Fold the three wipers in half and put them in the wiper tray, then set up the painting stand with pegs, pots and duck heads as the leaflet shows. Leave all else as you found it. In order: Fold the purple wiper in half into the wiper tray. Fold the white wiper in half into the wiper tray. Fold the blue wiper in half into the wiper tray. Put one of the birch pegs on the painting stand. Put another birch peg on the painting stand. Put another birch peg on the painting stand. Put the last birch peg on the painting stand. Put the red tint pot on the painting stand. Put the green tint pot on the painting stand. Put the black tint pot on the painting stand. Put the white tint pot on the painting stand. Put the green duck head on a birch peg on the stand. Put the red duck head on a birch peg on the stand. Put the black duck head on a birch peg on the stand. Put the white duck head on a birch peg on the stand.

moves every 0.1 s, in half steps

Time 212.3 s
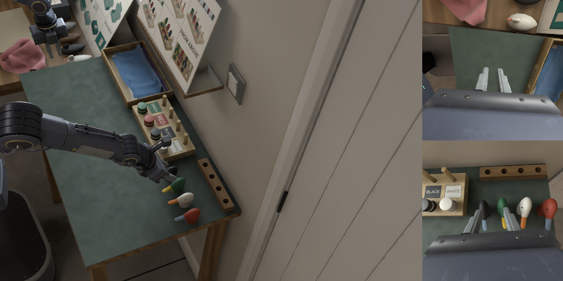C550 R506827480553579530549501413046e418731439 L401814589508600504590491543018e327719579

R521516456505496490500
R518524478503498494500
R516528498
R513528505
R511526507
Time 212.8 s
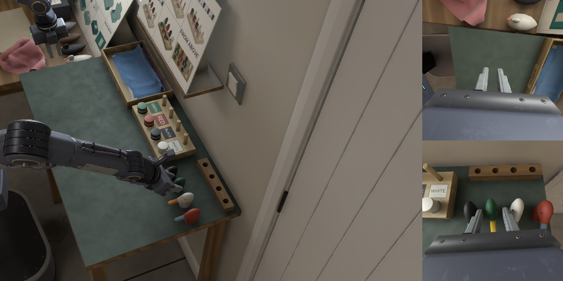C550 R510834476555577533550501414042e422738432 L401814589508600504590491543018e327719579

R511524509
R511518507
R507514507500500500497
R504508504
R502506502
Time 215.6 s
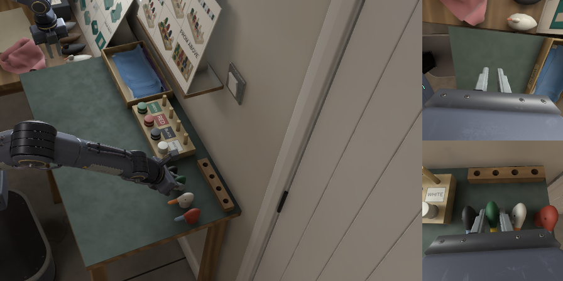C550 R513834478556576533550500413027e425740434 L401814589508600504590491543018e327719579

R498450502
R495452511498500500500
R495456528
R490466551
R487474569500502500500
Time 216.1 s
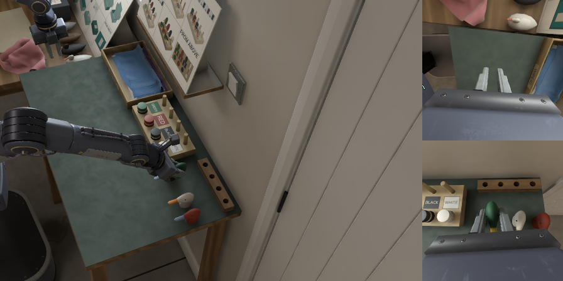C550 R512823483556577532550500413027e420734438 L401814589508600504590491543018e327719579

R485480585
R484482589500504498500
R484482591
R484480591500504500500
R485484587
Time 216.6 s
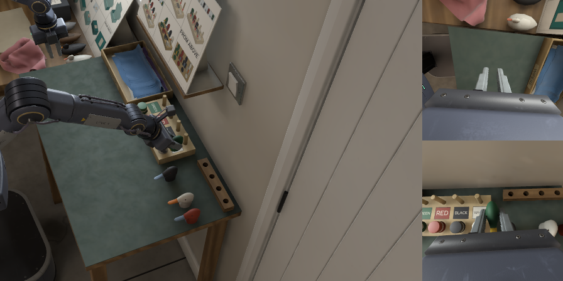C550 R509818506557576530548500412027e418729458 L401814589508600504590491543018e327719579

R482486589500502500500
R483490585500502500500
R483492581500504498500
R481496580
R481496580
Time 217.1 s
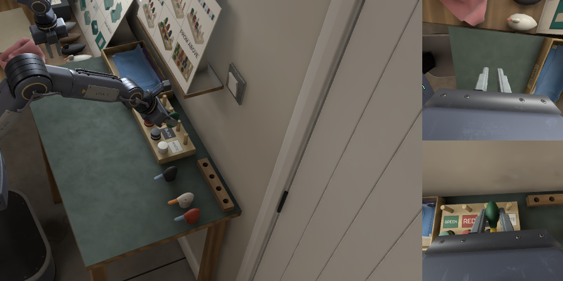C550 R505816529558576529545499411027e415729476 L401814589508600504590491543018e327719579

R481498580500502500500
R481496580
R481496578500502500500
R481496578500502500500e492522553
R482498576
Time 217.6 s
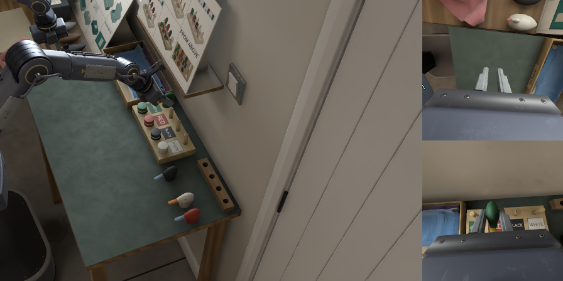C550 R500816550558577528544499410027e411733492 L401814589508600504590491543018e327719579

R485500569502502500500
R488502553
R492506533
R495508513
R498510504
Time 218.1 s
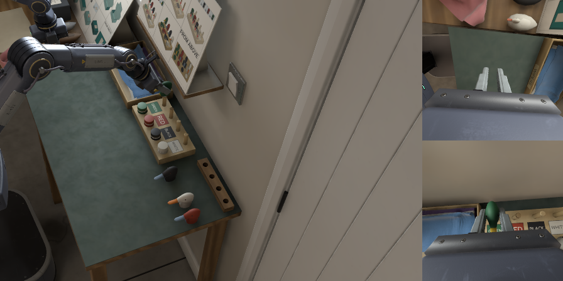C550 R498817562558576528543500410027e410738500 L401814590508600504590491543018e327719579

R500506498
R500504498500502500500
hold
hold
hold
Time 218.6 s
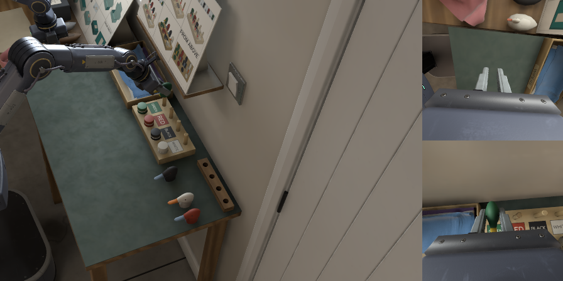C550 R498819562558577527542500409027e410739501 L401814590508600504590491543018e327719579

R498498496498500498500
R500498496
R500500496496500498500
R500502496
R498502498
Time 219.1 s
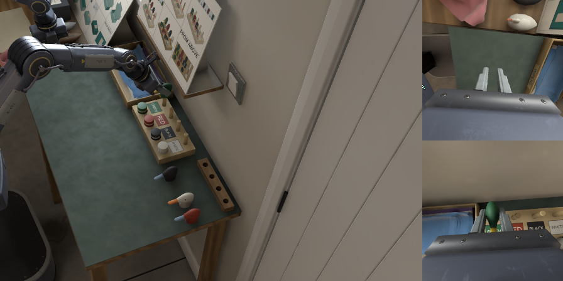C550 R498819562560576525542497409027e409739502 L401814590508600504590491543018e327719579

R498502498
R498504500
hold
R498502498
R498502498
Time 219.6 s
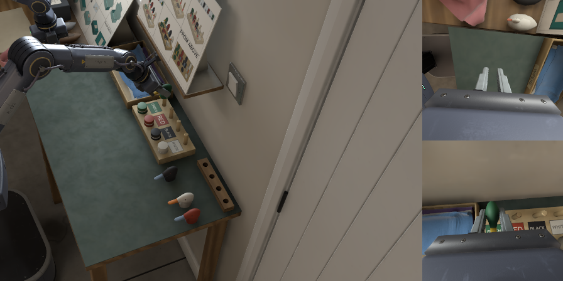C550 R498820562560576525542497409027e409739502 L401814590508600504590491543018e327719579

R500504498
R500506498
R498506498
R498506498
R498506498
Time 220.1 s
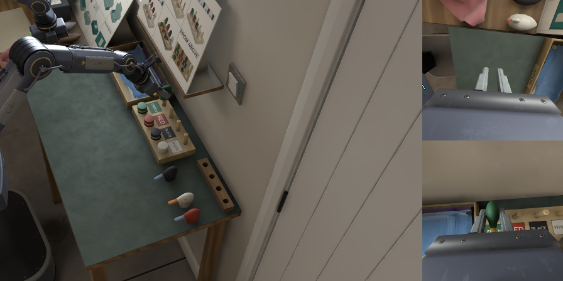C550 R498822562560576525542497409027e409740503 L401814590508600504590491543018e327719579

R498508498
R498508498
R498508498
R498508498
R498510498
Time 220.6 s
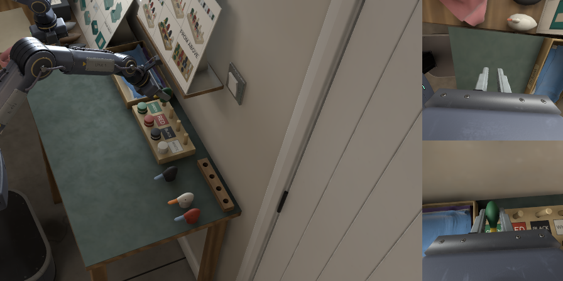C550 R498825562560576525542497409027e410741504 L401814590508600504590491543018e327719579

R498508500
R500508498
R498512498
R498498498
hold
